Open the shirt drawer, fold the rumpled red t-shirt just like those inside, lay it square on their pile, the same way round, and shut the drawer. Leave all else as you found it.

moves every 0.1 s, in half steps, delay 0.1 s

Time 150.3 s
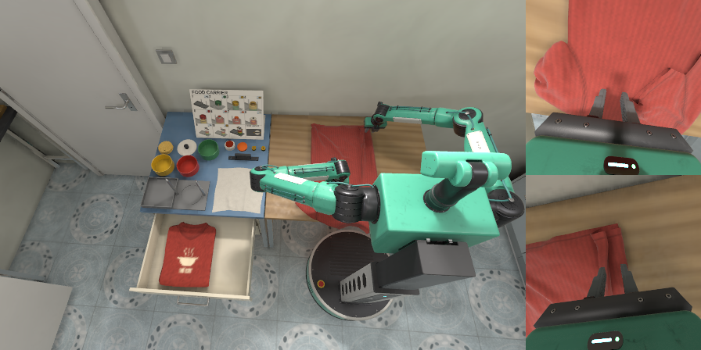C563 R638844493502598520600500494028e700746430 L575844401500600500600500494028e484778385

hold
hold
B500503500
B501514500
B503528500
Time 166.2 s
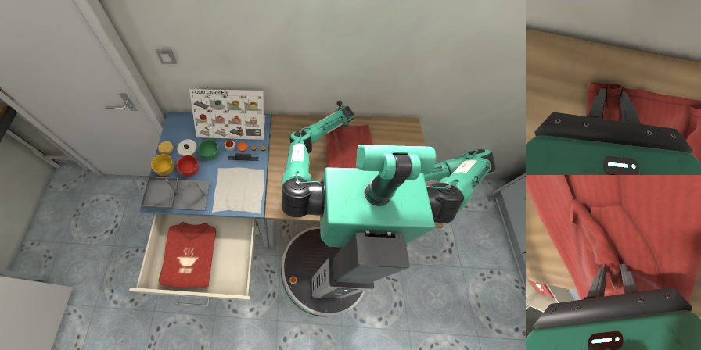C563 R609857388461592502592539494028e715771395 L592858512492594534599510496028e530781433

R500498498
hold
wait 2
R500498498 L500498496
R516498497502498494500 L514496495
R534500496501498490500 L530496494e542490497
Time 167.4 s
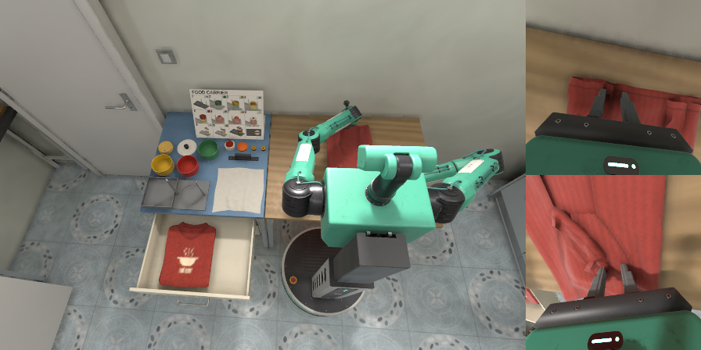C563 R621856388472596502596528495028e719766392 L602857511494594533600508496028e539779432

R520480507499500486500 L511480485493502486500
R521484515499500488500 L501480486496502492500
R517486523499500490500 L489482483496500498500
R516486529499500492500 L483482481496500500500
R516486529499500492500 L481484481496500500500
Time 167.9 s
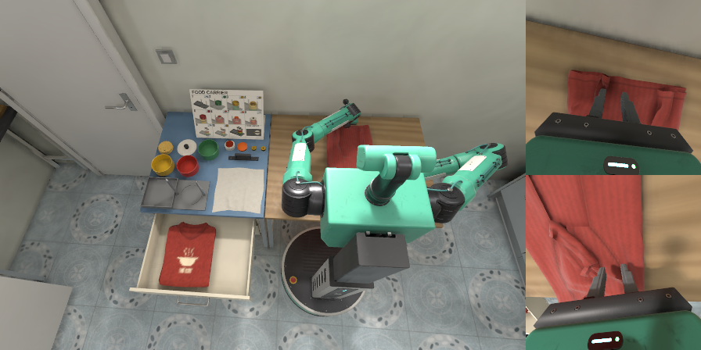C563 R626851393483598501598517494028e720760395 L603852507501596528600500494028e532780433

R518488529499500492500 L481486481496500500500
R518488529501500492500 L481484481496500500500
R516486527501500492500 L481484481496500498500
R516486527499500492500 L481484481496500500500
R516488529499500492500e497474512 L483486481496500500500
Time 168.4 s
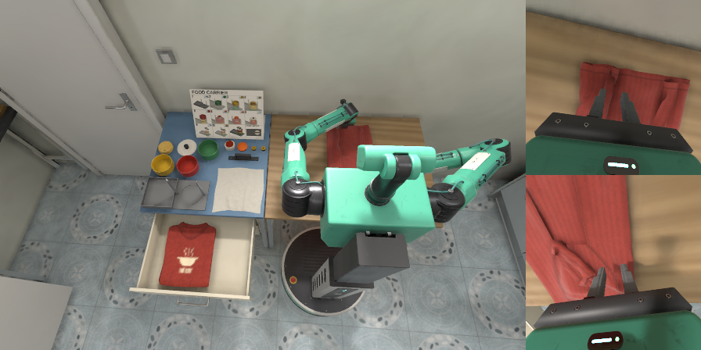C563 R631848401490599501599510494028e720754397 L598848503501597525600500494028e523780434

R516488529499500492500 L483484483496500500500
R516486527499500492500 L481484483496500500500
R516486527499500492500 L481484481496500500500
R518486529499500492500 L481484481496500500500
R516488527499500492500 L483486483496500500500e482492503
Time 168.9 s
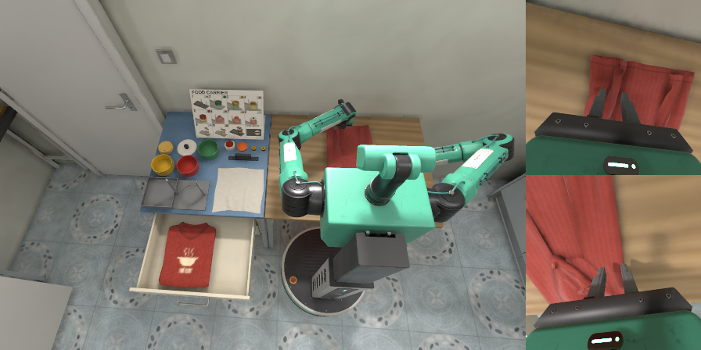C563 R636845409497600500600503494028e720748399 L594844498501598521600500494028e516780435

R509492515 L487490489
hold
hold
hold
R498498498 B501496500
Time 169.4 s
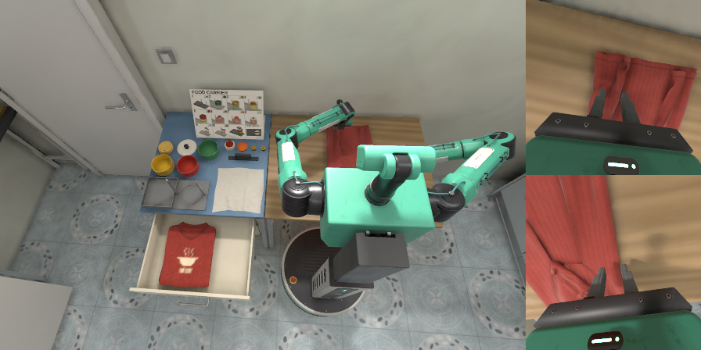C563 R638843412499600500600501494028e720746399 L592843496501598520600500494028e513779435

B503484500
B506468500
B508457499
B508454498
B507458499
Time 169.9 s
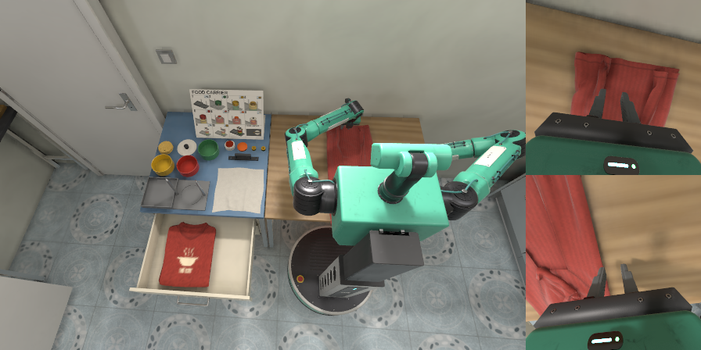C563 R653843414499600500600501494028e732746401 L607843498501598520600500494028e525779437

B505470500
hold
hold
hold
hold
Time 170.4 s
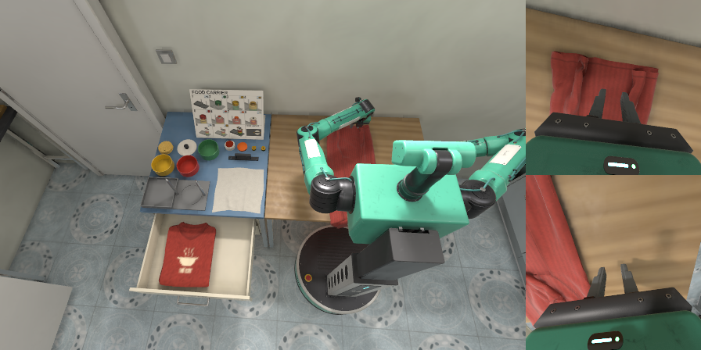C563 R662843415500600500600500494028e744746402 L616843499501598520600500494028e537779438

hold
hold
hold
hold
hold
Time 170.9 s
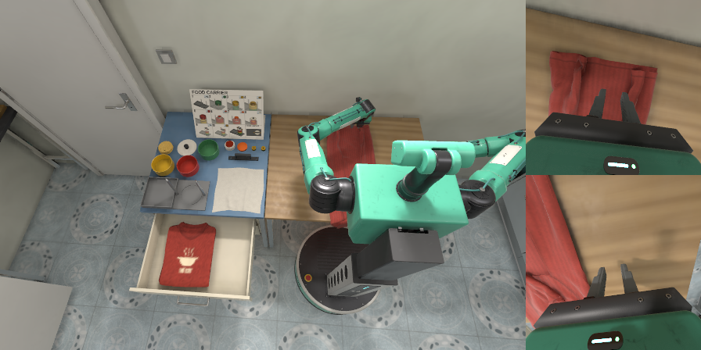C563 R663843415499600500600501494028e745746401 L618843499501598520600501494028e538779438

hold
R494500524500488500510 L492500503498512502510
R487504551500476500500 L484502507498524502500
R482504563500470500500 L479504509498530502500
R482502563500470500500 L476504508498530502500
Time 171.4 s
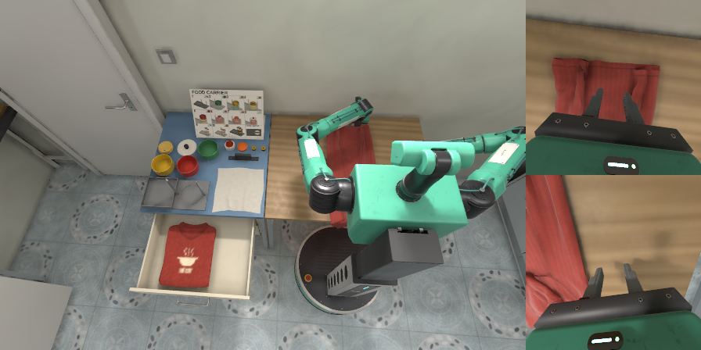C563 R661844422499600500600501506038e742745405 L615844500502598519598501482038e537778438

R484502559502470500500e468488534 L478502507496530502500
R484504559502470500500e464488536 L480500507496530504500
R484504561502470500500 L480502507498528504500
R484502561500472500500 L478504507498528502500
R484502561500472500500 L478504507496530502500
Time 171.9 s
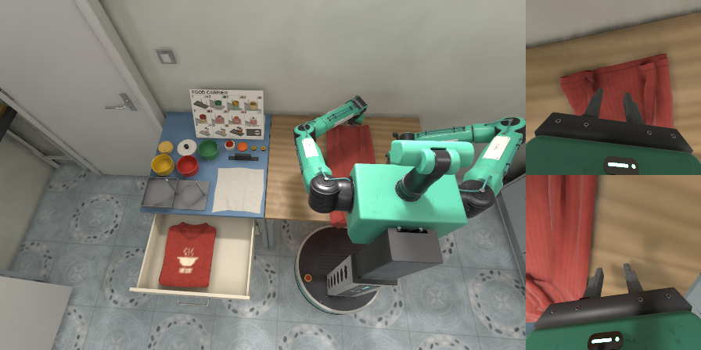C563 R657845439499600500594501534038e734743414 L610845503504599515589504455038e534777439

R484502561502470500500 L480502507496530502500
R484504561502470500500e466496528 L480502507498528502500
R484504561500472500500 L480502507498528504500
R484502561500472500500 L478502507498530504500
R484502561502470500500 L480502507498530502500
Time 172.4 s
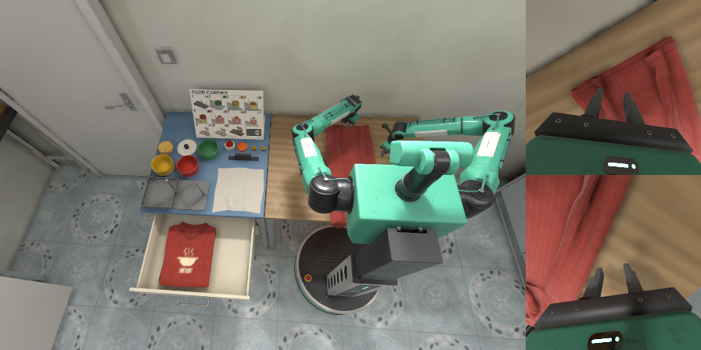C563 R653847457499600499582501558038e725742421 L605846506504599511573505432038e532776439

R484502559502470500500 L478502507496528502500e504490504
R484502559502470500500 L478502507496528504500e506488504
R486504561502470500500 L478502507498530504500
R486504561500472500500 L480504505498530502500
R484502561500472500500 L478502507498528502500
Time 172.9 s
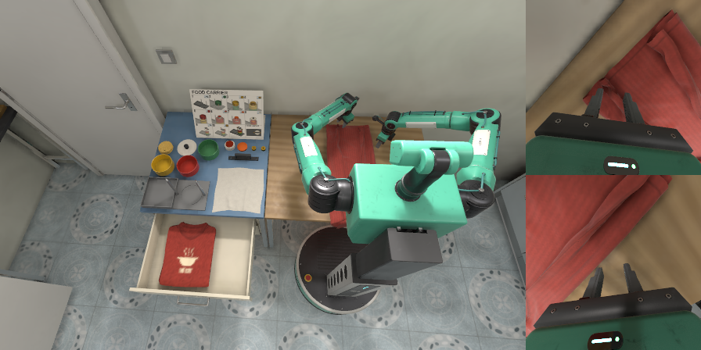C563 R649848474499600499562501579038e715745427 L599848508504600507551504414038e531774440

R484502561502470500500e453516521 L480502507496528504500
R484504559502470500500e449514521 L480504507496528504500
R484502559502472500500 L480504507498530502500
R484502561502472500500 L478502507498530502500
R484502561502470500500 L478502507498528504500
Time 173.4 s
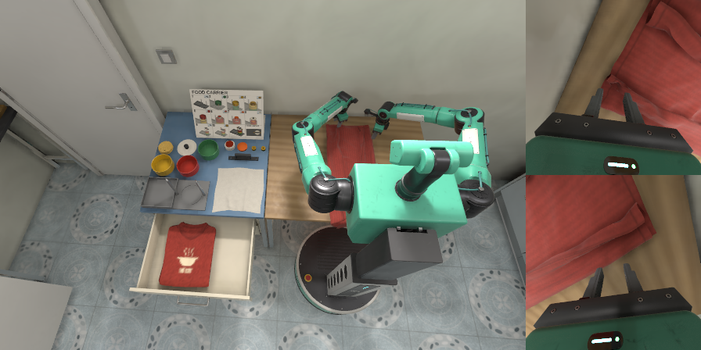C563 R645849491500600499538501592038e704749432 L594849511503600504526503403038e532773440

R486502559502470500500 L480502507498528504500
R486502561502470500500 L480502507498530502500
R484504561502470500500 L480502507496530502500
R484502557502474498500 L480502505496526504500
R492500535502484498500 L488498503498516502500
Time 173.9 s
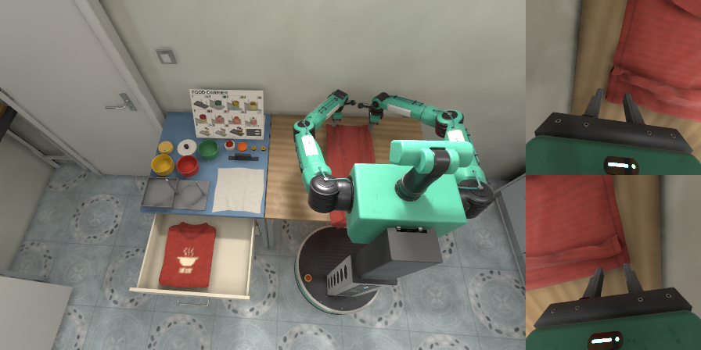C563 R641851508500600499511501599038e688756435 L589851514501600500499500400038e533772440

R499498508502494500500 L496498498
hold
R502496496
hold
hold
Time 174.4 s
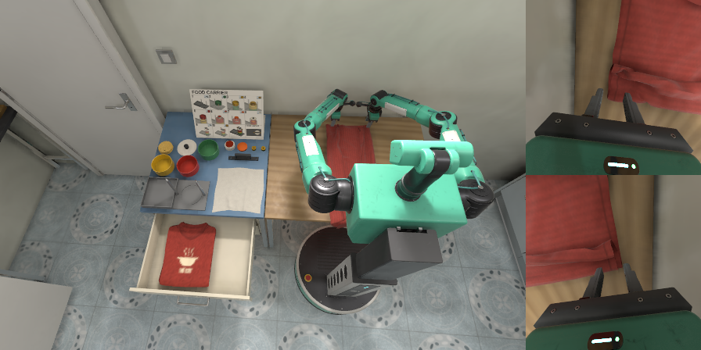C563 R641851511500600500506500600038e683758436 L588851514500600500494500400038e534772441

R500498496
R502498496 L502498496
hold
R502496496
hold
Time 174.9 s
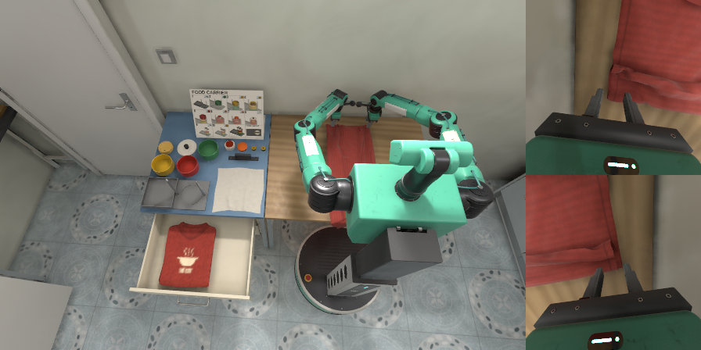C563 R641851511500600500506500600038e683758436 L588851514500600500494500400038e534772441

hold
R496514494498500500504e474512502 L499512492498500500504
R493530490494500500500 L501526488494500502500
R493534488492500501500 L501534486492502503500
R495530488492500501500 L501530488494502500500
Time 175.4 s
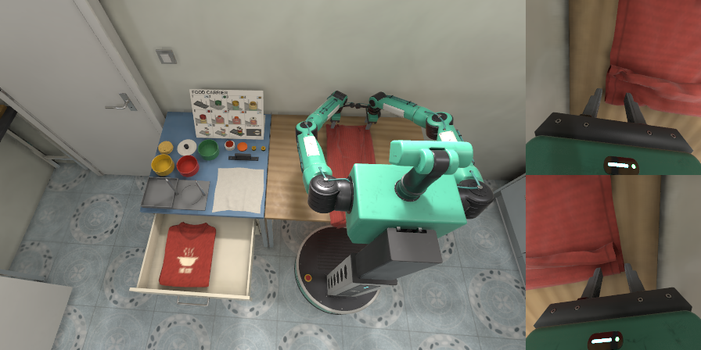C563 R640855510500600497506503600042e680760436 L588855513499600497494497400042e536774440

R497518492 L499518490
L500504494
R500496496
hold
hold
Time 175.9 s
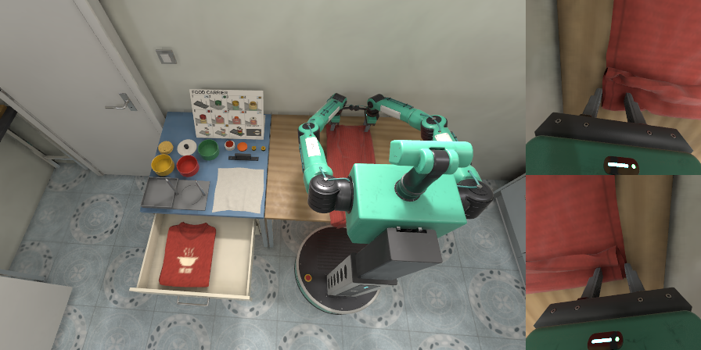C563 R639859509500600494506506600042e676764435 L588859512499600495493495400042e539776440

hold
R502496498
hold
hold
R502498496
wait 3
R500498496 L498498496
R500500496 L498502496
R500504496 L500504496
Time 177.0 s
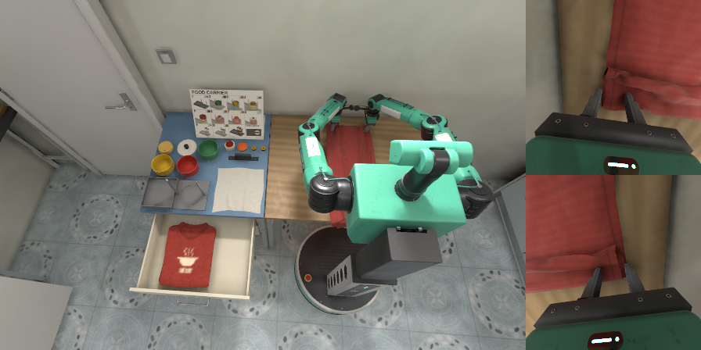C563 R639859509500600494506506600042e676764435 L588859512499600495493495400042e539776440

R500504496 L502504496
R500504496 L500504496
R500504496 L500504496
R500504496 L500504496
R502504496 L500504496
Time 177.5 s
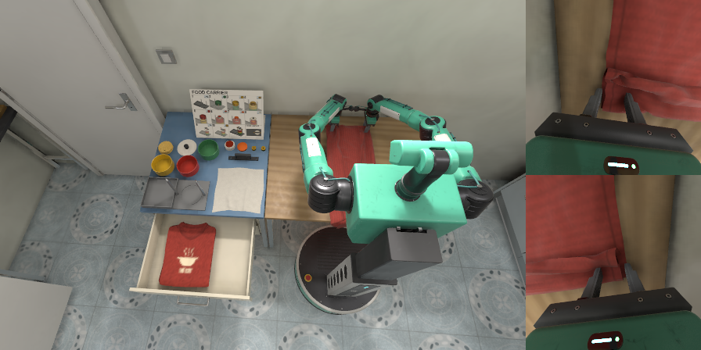C563 R639861509500600494506506600042e675766435 L588861512499600495493495400042e540777439

hold
hold
L500500498
hold
hold
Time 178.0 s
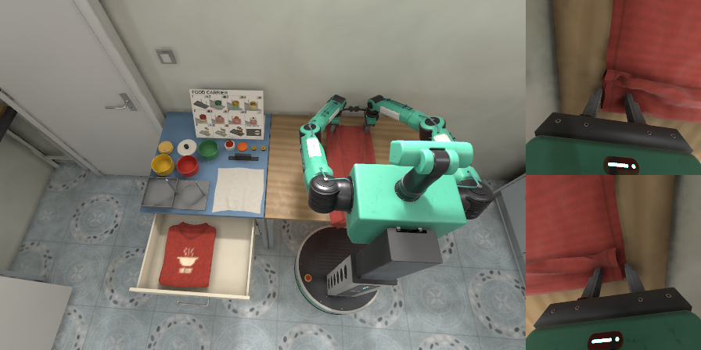C563 R639861509500600494506506600042e675766435 L588861512499600495493495400042e541777439

R500504494500500500497 L498500496500500500497
L498502494500500500496
R501504490500500500497 L499502492
R501504488 L499502490500500500497
R501504488498500500497 L499504490
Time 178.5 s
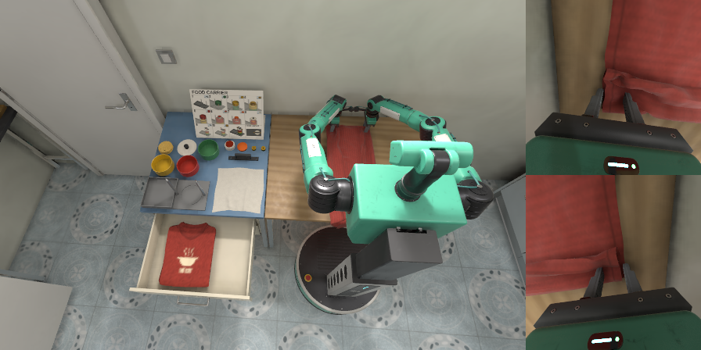C563 R639861509499600495506505600036e676766435 L588861511499600495493495400038e540777439

R499502490 L499504490500500500497
R499504490500500500497 L499504490
R499504488 L499504490498500500497
R499504488498500500497 L499504490
R501504492 L500504494500500500497
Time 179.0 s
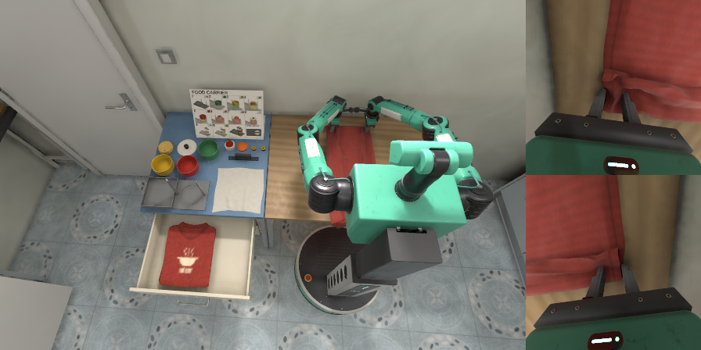C563 R639861507499600495506505600031e678765435 L588862510499600495493495400030e538778439

R500504494500500500497
L498504496500500500497
R502504494498500500497
L500504496500500500497
R500504496500500500497
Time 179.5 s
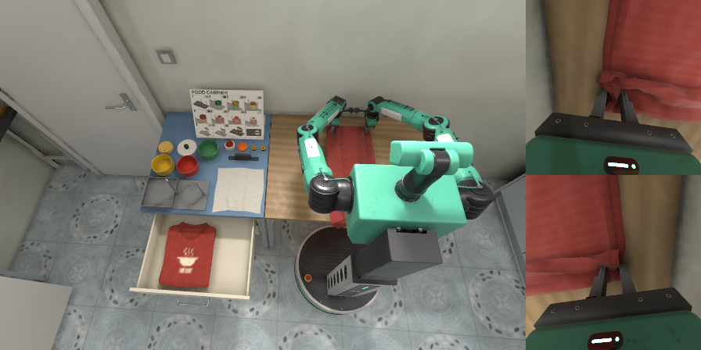C563 R639861507499600495506505600023e678765435 L588862509500600495493495400024e538778439

L500504496500500500497
R500504494500500498497
L498504498500500500497
R500504496498498500497
L500504498500498500497
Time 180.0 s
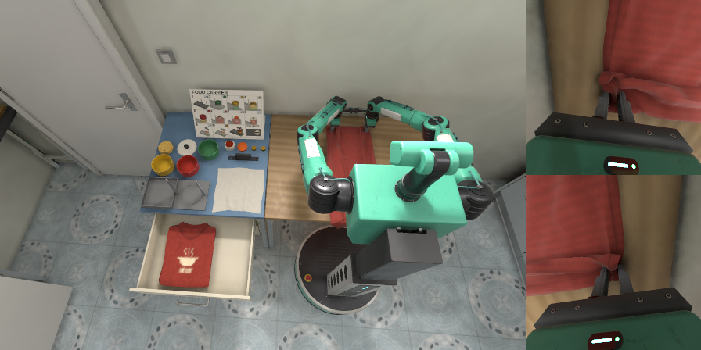C563 R639861507500600495506505600018e678765435 L588862509500600494493494400017e538778439

R500504496500500500497
L500504498502500500497
R502504496500500500497
L498504498500500500497
R500504496500500500497
